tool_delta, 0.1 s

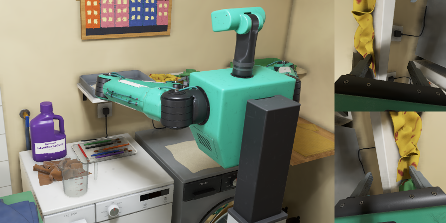R 115 686 2020, -55 43 72, -25 -90 35, 85. L 5 703 1948, -31 41 86, 14 91 -39, 85. Base. Camera 991, 2 38 93, 100 -5 0

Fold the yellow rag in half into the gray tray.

L501505493500500500499 B500500500
